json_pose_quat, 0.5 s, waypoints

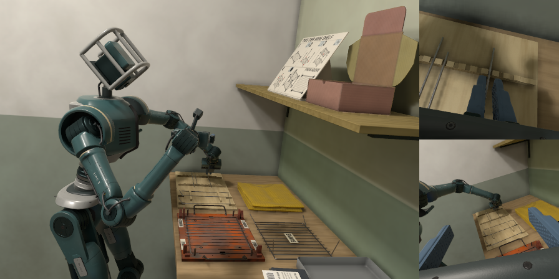R 417 -148 442, -1 100 -9, 100 1 0, 110. L 389 656 57, -17 65 -74, 97 24 -1, 11. Base. Camera 600 -1332 691, -11 97 -21, 99 13 9
{"right": {"position": [0.417, -0.148, 0.442], "rotation": [0.480, -0.520, -0.526, -0.471], "gripper": 0.110}, "left": {"position": [0.389, 0.656, 0.057], "rotation": [0.284, -0.576, -0.735, -0.218], "gripper": 0.011}, "base": [0.000, 0.000, 0.000]}

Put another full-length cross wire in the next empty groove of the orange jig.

{"left": {"position": [0.390, 0.657, 0.037], "rotation": [0.282, -0.576, -0.736, -0.218], "gripper": 0.000}}
